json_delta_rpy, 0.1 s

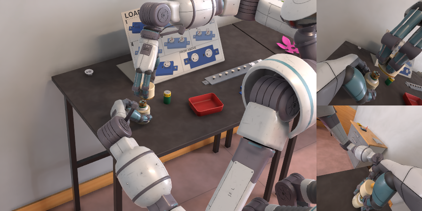R 542 325 151, 1 0 -100, -50 86 -1, 46, tips 21 24 153, 30 91 154, 5 89 154. L 558 334 36, 0 -87 -49, -100 0 1, 47, tips 22 -25 153, 30 -92 155, 6 -93 155. Camera -585 1274 1214, 59 -53 -61, -64 -76 4

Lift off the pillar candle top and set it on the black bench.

{"right": {"position": {"x": -18.3, "y": -5.4, "z": -12.2}, "grip": 0.26}, "left": {"grip": 0.27}}
